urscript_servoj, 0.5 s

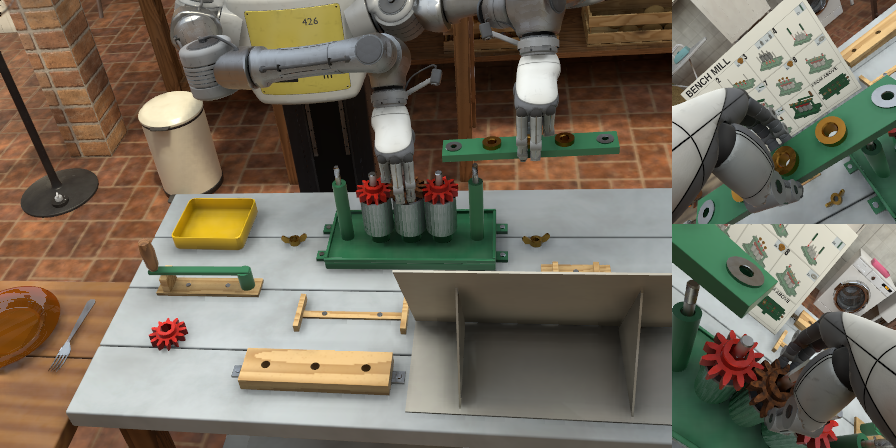R joints 105 5 -66 65 -119 89 -102, 585 259 144, 0 0 -100, 100 3 0, 47, tips 13 18 134, 25 81 136, 7 80 136, -11 44 65. L joints 54 96 -33 113 87 -72 33, 599 476 231, -1 1 -100, -100 6 1, 42, tips 14 -21 134, 25 -79 136, 6 -79 135, -11 -47 60. Torso joints 560. Camera 1725 368 1006, -76 -17 -63, -10 99 -14
servoj([1.8264, 0.0911, -1.1589, 1.1340, -2.0743, 1.5616, -1.7812]) # right
rq_move(140) # right
set_thumb([0.013, 0.018, 0.134]) # right
set_index([0.025, 0.081, 0.136]) # right
set_middle([0.007, 0.080, 0.136]) # right
set_ring([-0.011, 0.044, 0.065]) # right
servoj([0.9451, 1.6702, -0.5747, 1.9677, 1.5158, -1.2617, 0.5731]) # left
rq_move(153) # left
set_thumb([0.014, -0.021, 0.134]) # left
set_index([0.025, -0.079, 0.136]) # left
set_middle([0.006, -0.079, 0.135]) # left
set_ring([-0.011, -0.047, 0.060]) # left
set_torso([0.560])

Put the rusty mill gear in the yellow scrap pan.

servoj([1.9118, 0.1128, -1.1099, 1.0793, -2.0134, 1.6026, -1.8459]) # right
rq_move(177) # right
set_thumb([0.014, 0.043, 0.128]) # right
set_index([0.024, 0.069, 0.134]) # right
set_middle([0.006, 0.068, 0.132]) # right
set_ring([-0.011, 0.046, 0.061]) # right
servoj([0.9514, 1.6703, -0.5720, 1.9672, 1.5190, -1.2692, 0.5732]) # left
rq_move(189) # left
set_thumb([0.015, -0.063, 0.119]) # left
set_index([0.023, -0.056, 0.130]) # left
set_middle([0.006, -0.058, 0.127]) # left
